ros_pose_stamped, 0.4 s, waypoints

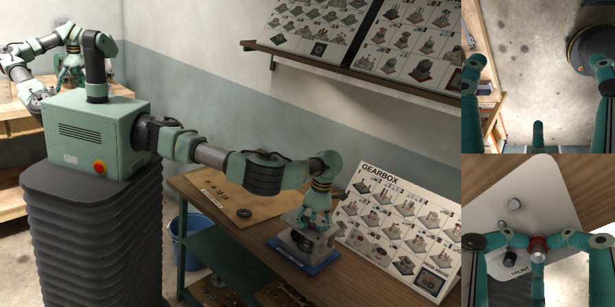R 150 -696 122, 0 0 -100, -100 -3 0, 26, tips 0 -22 131, 18 10 131, -18 10 131. L 460 450 320, 0 0 -100, 0 -100 0, 142, tips 0 82 147, 71 -41 147, -71 -41 147. Base. Camera -868 -699 842, 86 25 -44, 32 -94 9
right_pose: {position: {x: 0.1496, y: -0.6961, z: 0.1216}, orientation: {x: 0.718, y: -0.696, z: -0.001, w: 0.001}}
right_gripper: {position: 0.0262}
right_thumb: {thumb_x: 0.0000, thumb_y: -0.0220, thumb_z: 0.1312}
right_index: {index_x: 0.0180, index_y: 0.0100, index_z: 0.1312}
right_middle: {middle_x: -0.0182, middle_y: 0.0099, middle_z: 0.1312}
left_pose: {position: {x: 0.4599, y: 0.4497, z: 0.3204}, orientation: {x: 1.000, y: 0.000, z: -0.001, w: 0.000}}
left_gripper: {position: 0.1421}
left_thumb: {thumb_x: 0.0000, thumb_y: 0.0820, thumb_z: 0.1466}
left_index: {index_x: 0.0711, index_y: -0.0410, index_z: 0.1465}
left_middle: {middle_x: -0.0711, middle_y: -0.0410, middle_z: 0.1465}
base: {forward: 0.0000, left: 0.0000, turn_left: 0.000}

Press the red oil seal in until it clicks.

right_pose: {position: {x: 0.1504, y: -0.6959, z: 0.1334}, orientation: {x: 0.719, y: -0.695, z: -0.002, w: 0.001}}
right_gripper: {position: 0.0277}
right_thumb: {thumb_x: 0.0000, thumb_y: -0.0231, thumb_z: 0.1315}
right_index: {index_x: 0.0183, index_y: 0.0098, index_z: 0.1313}
right_middle: {middle_x: -0.0185, middle_y: 0.0098, middle_z: 0.1313}
left_pose: {position: {x: 0.4601, y: 0.4490, z: 0.3206}, orientation: {x: 1.000, y: 0.000, z: -0.001, w: 0.000}}
